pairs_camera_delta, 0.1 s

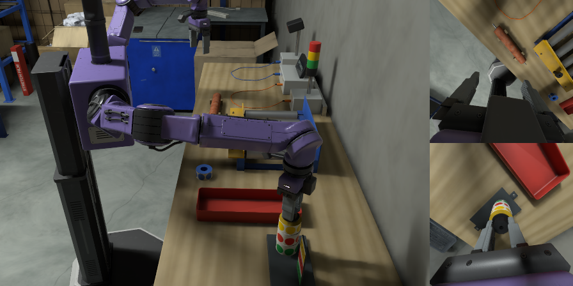R 193 170 962, 0 85 53, 58 -43 69, 30. L -64 -401 1593, 0 85 53, 53 45 -72, 94. Base. Camera 1649, 0 -85 -53

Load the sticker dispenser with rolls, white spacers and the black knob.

R: position x=+0 y=+1 z=-1 rotation rx=+0.6 ry=+36.6 rz=+22.6 grip=-30 | L: position x=+0 y=+0 z=-1 | base forward=+0 left=+0 turn_left=+0.0
